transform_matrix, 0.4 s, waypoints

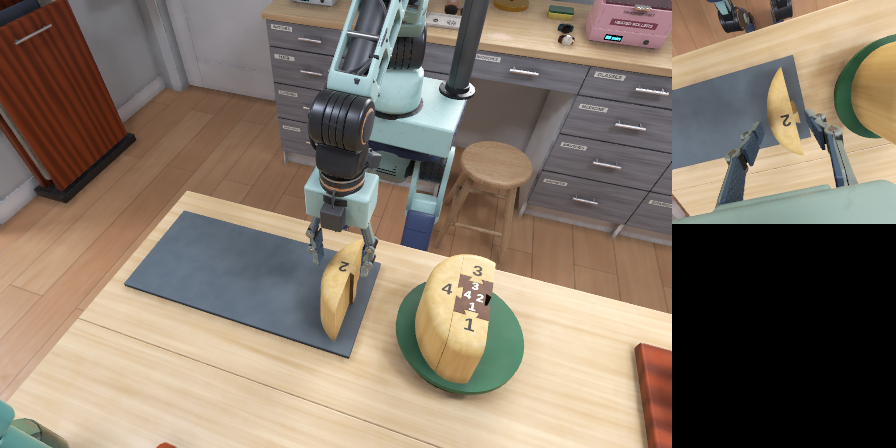R 519 60 137, 0 0 -100, -6 100 0, 72. Base. Camera 933 223 715, -62 -26 -74, -38 92 0
matrix: -0.998 -0.059 0.000 0.519 -0.059 0.998 0.002 0.060 0.000 0.002 -1.000 0.137; gripper: 0.072
base: 0.000 0.000 0.000

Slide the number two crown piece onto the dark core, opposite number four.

matrix: -0.998 -0.057 0.000 0.520 -0.057 0.998 0.002 0.059 0.000 0.002 -1.000 0.113
